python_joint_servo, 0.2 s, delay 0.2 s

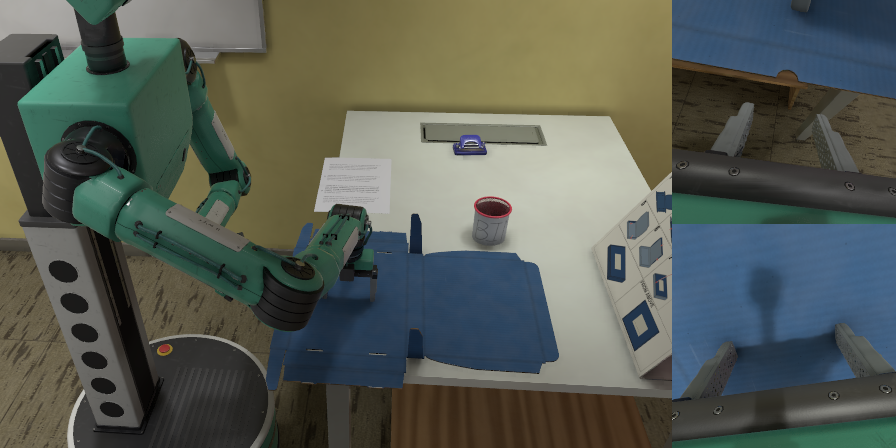R joints 71 19 -102 96 70 -74 -8, 506 -15 15, 0 0 -100, 100 -2 0, 100. L joints 12 19 -89 118 -38 -96 83, 310 -12 -10, 76 -1 -64, -1 -100 0, 60. Torso joints 628. Base. Camera 590 -1124 1030, -8 80 -59, 100 8 -2
right.servo_j([1.242, 0.334, -1.781, 1.668, 1.217, -1.296, -0.136])
right.gripper.move(0.100)
left.servo_j([0.211, 0.324, -1.545, 2.063, -0.656, -1.680, 1.440])
left.gripper.move(0.060)
torso.move(0.628)
base.move(0.000, 0.000, 0.000)

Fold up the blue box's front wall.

right.servo_j([1.228, 0.332, -1.791, 1.657, 1.197, -1.278, -0.135])
left.servo_j([0.233, 0.324, -1.514, 2.055, -0.617, -1.659, 1.422])
torso.move(0.627)
